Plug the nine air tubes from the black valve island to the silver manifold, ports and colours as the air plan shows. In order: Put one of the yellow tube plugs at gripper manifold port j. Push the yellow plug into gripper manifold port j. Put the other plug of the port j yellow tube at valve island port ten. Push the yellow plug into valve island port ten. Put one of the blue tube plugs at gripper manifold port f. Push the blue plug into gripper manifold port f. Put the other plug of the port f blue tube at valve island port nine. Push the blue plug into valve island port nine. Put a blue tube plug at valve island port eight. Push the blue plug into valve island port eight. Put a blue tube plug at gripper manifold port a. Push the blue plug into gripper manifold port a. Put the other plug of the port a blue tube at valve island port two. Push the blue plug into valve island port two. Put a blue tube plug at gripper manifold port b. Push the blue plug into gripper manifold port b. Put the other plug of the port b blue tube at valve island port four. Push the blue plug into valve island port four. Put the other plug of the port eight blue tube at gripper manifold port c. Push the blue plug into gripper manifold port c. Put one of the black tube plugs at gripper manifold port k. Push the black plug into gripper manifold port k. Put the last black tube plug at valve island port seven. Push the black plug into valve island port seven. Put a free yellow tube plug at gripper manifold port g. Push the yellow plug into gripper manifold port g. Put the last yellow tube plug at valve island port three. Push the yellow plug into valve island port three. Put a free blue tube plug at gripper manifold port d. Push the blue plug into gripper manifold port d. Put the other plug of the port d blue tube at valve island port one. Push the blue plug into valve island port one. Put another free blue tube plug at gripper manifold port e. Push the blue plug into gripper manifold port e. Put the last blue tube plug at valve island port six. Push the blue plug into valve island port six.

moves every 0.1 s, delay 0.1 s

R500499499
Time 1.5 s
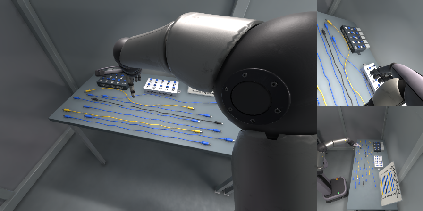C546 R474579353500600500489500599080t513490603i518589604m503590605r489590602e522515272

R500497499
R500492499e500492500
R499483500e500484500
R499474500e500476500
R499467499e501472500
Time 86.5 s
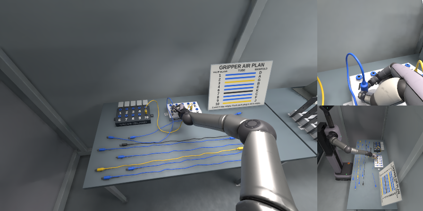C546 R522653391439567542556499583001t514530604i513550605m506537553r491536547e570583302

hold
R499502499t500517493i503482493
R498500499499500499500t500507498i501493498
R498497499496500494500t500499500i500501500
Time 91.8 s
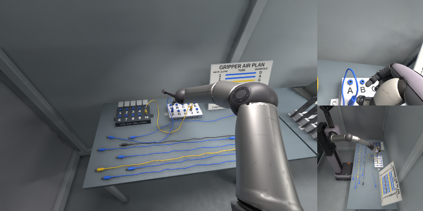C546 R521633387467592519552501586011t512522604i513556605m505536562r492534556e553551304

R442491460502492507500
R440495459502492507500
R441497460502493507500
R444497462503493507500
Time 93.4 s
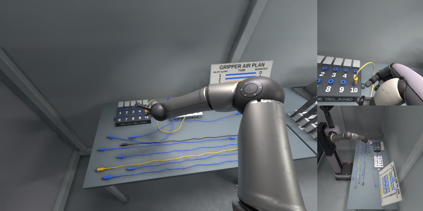C546 R485628363449584517536503593011t512522604i513556605m505536562r492534556e551547303

Re527539505
Re525539503
Re517531502
hold
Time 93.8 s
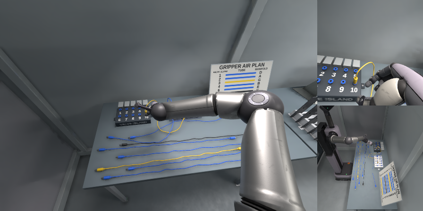C546 R485628363449584517536503593011t512522604i513556605m505536562r492534556e561560304

hold
hold
hold
hold
R488504494501499502500
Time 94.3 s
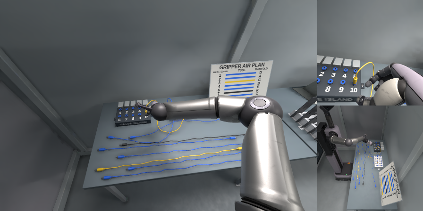C546 R485628363449584517536503593011t512522604i513556605m505536562r492534556e562562304

R475510489502497503500
R459517483503494505500
R449522479503493506500e475524511
R443525476503492508500
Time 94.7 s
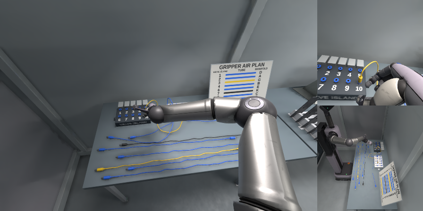C546 R478631360446582517533502594011t512522604i513556605m505536562r492534556e557566307

R441526475503492508500
R440527474504491509500
R440527475504491509500
R443530477503492508500
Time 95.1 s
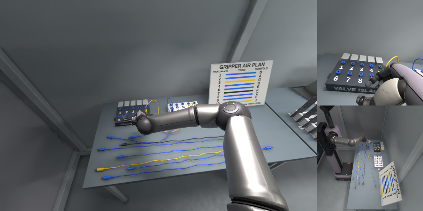C546 R460639353438577515525501597011t512522604i513556605m505536562r492534556e546575309

R449532481503493507500
R458534486502495506500
R467534491502496504500e473536495
R477532496
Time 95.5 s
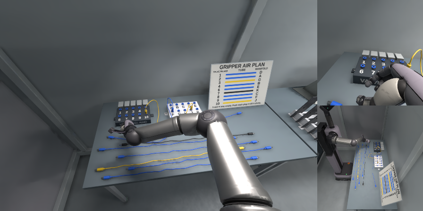C546 R445648347432572512518500598011t512522604i513556605m505536562r492534556e536586309

R484527499501498502500
R490518499
hold
R498503499500500500500
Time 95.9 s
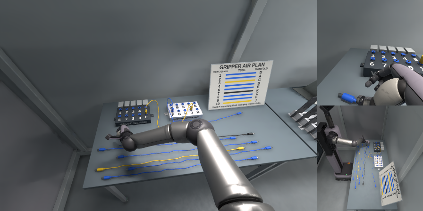C546 R440656347430571511516500599011t512522604i513556605m505536562r492534556e532592308

hold
hold
hold
R485505502500499500500
R473511505500497500500
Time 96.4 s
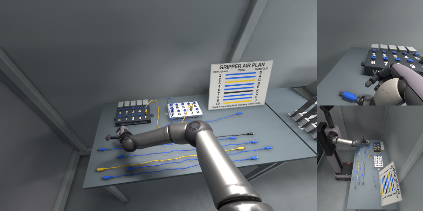C546 R439657347430571511516500599011t512522604i513556605m505536562r492534556e531593308

R471518505500496500500
R478520504500496500500
R487520501500496500500
R493517500501496500500
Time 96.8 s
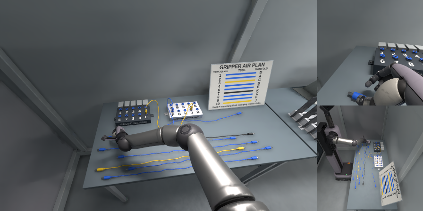C546 R432661348430571509512500599011t512522604i513556605m505536562r492534556e524596306

R496514500
R497510500
R498506499500499500500
R500503499
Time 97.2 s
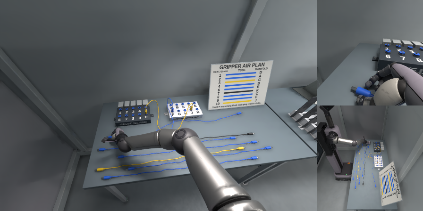C546 R430666348430571507509499600011t512522604i513556605m505536562r492534556e521599304

hold
hold
Rt499502500i500498500r500500499
Rt500507498i501493498m500500498r500500498
Rt500512497i501488497m500500497r500500497
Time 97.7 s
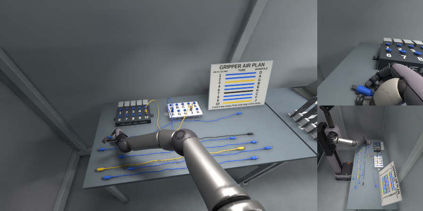C546 R430667348429571506508500600010t514523604i513555605m505536562r492534556e521599304

R500500500t500511497
Rt499506499i500494499m500500497r500500498
Rt500507498i501493498m500500497r500500498
Rt500506498i501495498r500500498
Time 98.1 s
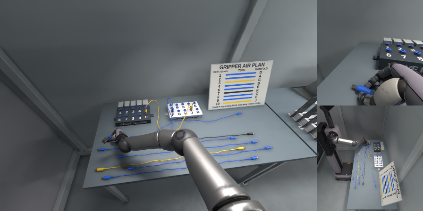C546 R430667348430571506509500600003t514528603i513550604m505536559r492534552e521599304

Rt500505499i501496499m500500497r500500498
Rt499501500i500500499r500500498
Rr500501498
R499498500t499502500i500497500m500501499
R500491499
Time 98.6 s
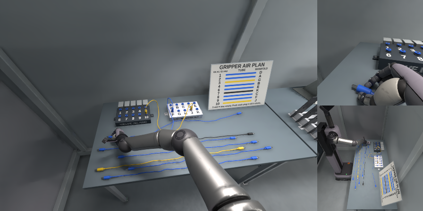C546 R430667348430571506509500600003t514527604i513551604m506536555r492534550e521599304

R501482499500500498500m500501500
R504469500502498493500t500504499i501496499
R509460500503496488500t501505499i501496499e508457512
R516456502504495482500e507447512
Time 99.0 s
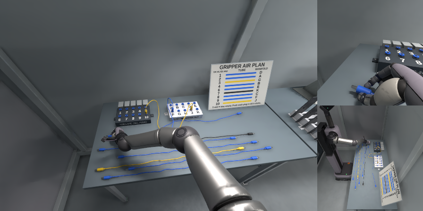C546 R431663348431572506508499600004t513527604i513551605m506537555r492535549e522596305

R522458506504494479500i500496499
R528463511504493477500t500506499i500494498
R532468514504493476500t500507498i501493497m500500499r500501499
R534472517505493476500t500508498i501491497
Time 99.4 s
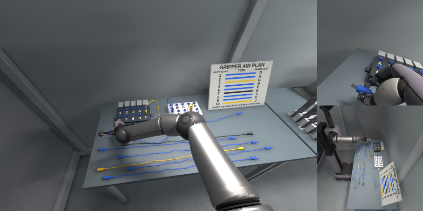C546 R437651350445584506502494600003t514528604i513551605m506537555r492535549e524580309

R536474518505493475500t501509497m500500498
R536475519505493475500t500508498i501492498r500500499
R536475518504493476500t500504499i500496499e504467496
R535475518504493476500t500505498i501495498m500500501
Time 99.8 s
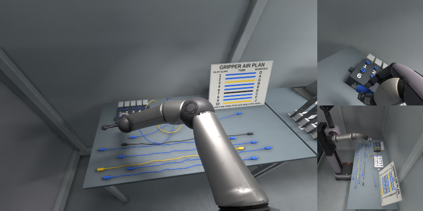C546 R449643356471595508491489599003t513528604i513550605m506537553r492536548e526563308

R535475518505493476500t500504499i500496499r500500501
R535476518505493476500m500500502
R532478516505494478500
R523484512503496484500t500505499i501494499
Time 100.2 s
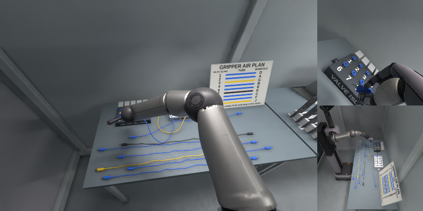C546 R459636362491599511482488598003t513528604i513551605m506537554r492536548e527557306

hold
hold
R502498500
hold
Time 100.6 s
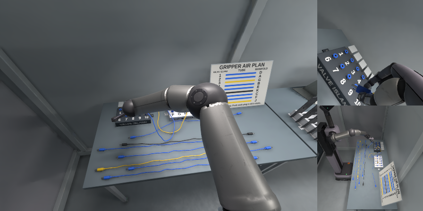C546 R466633365504599513477488597003t513528604i513550606m506537555r492536549e527554305

hold
hold
B500507500
B500521500
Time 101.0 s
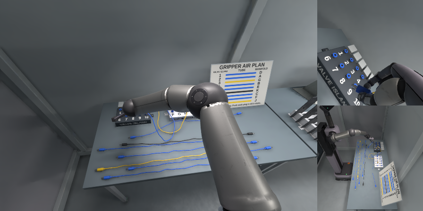C546 R466633365505599513477488597003t513528604i513550606m506537555r492536549e527553305

B500537500
B500549501
B500554501
B501552501
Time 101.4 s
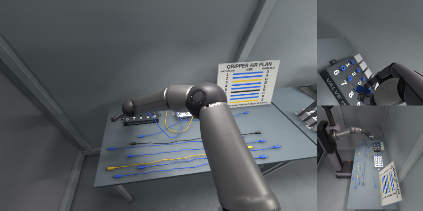C546 R465633365505599513477488597003t513528604i513550606m506537555r492536549e529553306

B501542501
B500526500
hold
hold
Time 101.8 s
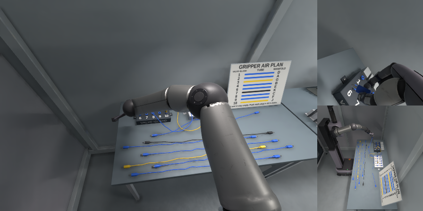C546 R467633365505599513477488597003t513528604i513550606m506537555r492536549e529553305

hold
hold
hold
hold
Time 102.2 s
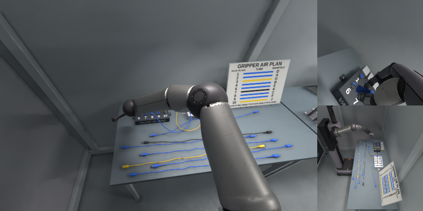C546 R466633365505599513477488597003t513528604i513550606m506537555r492536549e527553305

hold
hold
hold
R511499506501498493500
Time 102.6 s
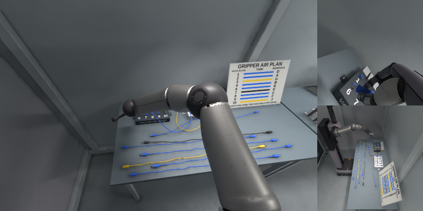C546 R466633365505599513477488597003t513528604i513550606m506537555r492536549e527553305

R522498513503496486500
R533497520504494480500
R538497522505494477500t501506499r500499501
R540498524505493476500
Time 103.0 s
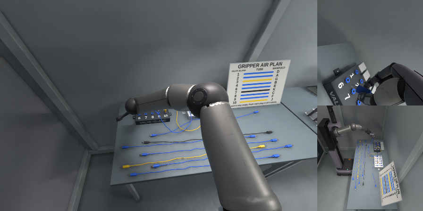C546 R473632369517597516472489595003t513528604i513550606m506537555r492536549e527553305

R541498524505493475500
R541498524505493475500
R541499524505493475500
R538503523505493475500
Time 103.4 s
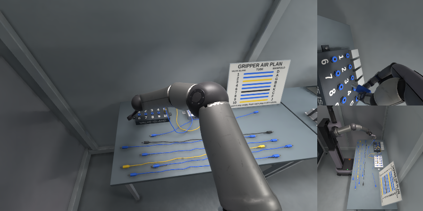C546 R486632377540589524462492592003t514528605i513550606m506537555r492535549e527553305

R533509522505494476500
R525519519504495480500t500506498i501493498
R517528517503496485500t500505498i501494498
R510531513502497490500
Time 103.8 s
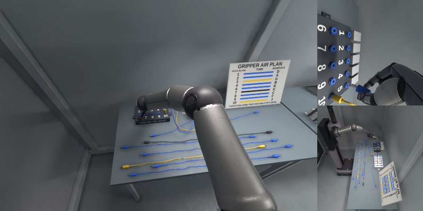C546 R497636385559575531455499589003t514528605i513550606m506537555r492535549e524558306

R504529509502498494500
R501520505
R499511502501499498500
hold
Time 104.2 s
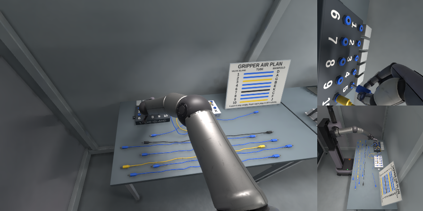C546 R498643387562571533453500588003t514528604i513550605m506537555r492535549e522565307

hold
hold
hold
R499508498501500495500
R497516498502500491500
